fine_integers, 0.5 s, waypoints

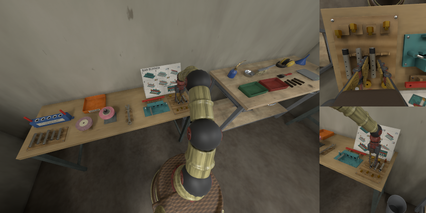R 666 -277 35, 0 0 -100, 8 100 0, 28. Camera 50 160 841, 58 -23 -78, -36 -93 0
66643,-27729,3532,-1316,-31369,37,2795

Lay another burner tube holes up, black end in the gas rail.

66676,-27717,3573,-1318,-31379,54,1297
